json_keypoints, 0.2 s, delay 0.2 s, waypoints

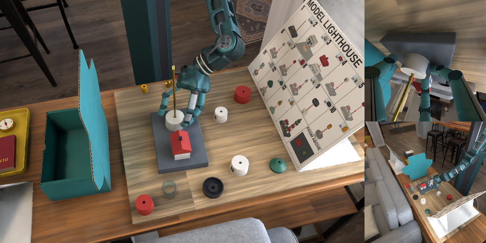R 182 -500 67, -7 -63 -77, 99 -15 4, 58, tips 0 -73 152, 16 9 153, -17 10 154. Base. Camera 343 -1026 792, -18 57 -80, 96 29 -1
{"arm": {"points": [190.3, -424.7, 159.6, 143.6, -494.2, 65.3, 220.2, -506.2, 68.1], "thumb": [0.0, -73.3, 152.4], "index": [16.4, 9.5, 153.4], "middle": [-16.6, 9.6, 153.5]}, "base": [0.0, 0.0, 0.000]}

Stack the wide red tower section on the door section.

{"arm": {"points": [197.6, -404.5, 185.1, 149.5, -473.4, 90.9, 226.9, -486.1, 93.4], "thumb": [0.0, -77.7, 152.6], "index": [15.9, 8.9, 152.8], "middle": [-15.9, 8.9, 153.0]}, "base": [-0.1, 0.0, 0.000]}
